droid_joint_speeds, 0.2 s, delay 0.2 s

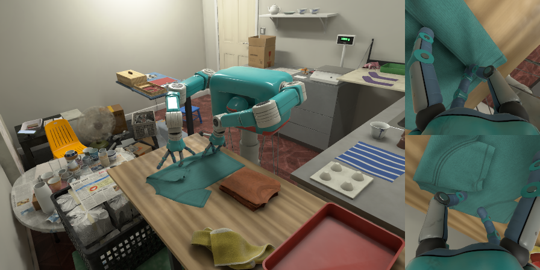R joints 94 13 -80 45 93 -84 -30, 577 -26 103, 6 -1 -100, 18 98 0, 28, tips 0 -21 123, 96 0 108, 0 21 123, -96 0 108. L joints 92 27 -96 114 -98 48 8, 301 -36 25, -6 -33 -94, -16 -93 34, 0, tips 0 2 123, 77 0 121, 0 -6 127, -78 0 121. Torso joints 472. Base. Camera 1218 755 760, -64 -61 -46, -66 75 -7

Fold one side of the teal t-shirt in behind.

[0.00, -0.01, 0.00, -0.01, 0.00, 0.00, -0.01, 0.78, 0.000, 0.000, 0.000, 0.000, 0.000, 0.000, 0.000, 0.000, 0.000, 0.000, 0.000, 0.000, 0.02, 0.03, 0.01, 0.03, 0.03, 0.02, -0.02, 0.72, 0.000, 0.019, -0.001, 0.012, 0.000, -0.008, 0.000, -0.008, -0.018, -0.006, 0.000, -0.004, -0.001, 0.000, 0.000, 0.00]
